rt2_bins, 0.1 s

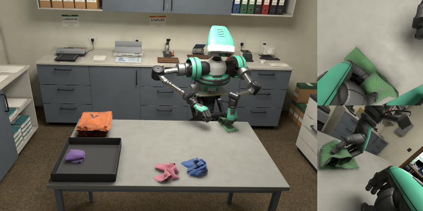R 473 -236 60, 28 21 -94, 75 57 35, 26, tips 15 27 124, 21 67 125, 4 67 125, -13 68 121, -27 70 110. L 474 -72 40, -63 10 -77, -76 13 63, 8, tips 16 -37 124, 21 -61 125, 4 -60 125, -13 -57 122, -28 -57 109. Base. Camera 2064 -1025 1012, -87 23 -44, 24 97 3

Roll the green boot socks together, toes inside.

0 128 128 128 128 128 128 187 128 128 128 128 128 128 128 128 128 128 128 128 128 128 128 128 128 128 128 125 127 255 127 137 131 128 122 130 128 126 129 128 124 128 128 125 128 128 128 128
